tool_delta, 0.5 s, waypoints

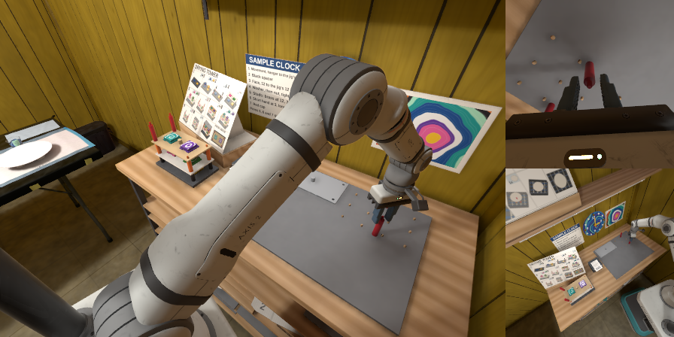R 359 570 461, 0 100 -1, -98 0 -18, 30. Camera 660, -2 63 78, 100 4 0

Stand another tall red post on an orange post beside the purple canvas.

R500500524500500500500
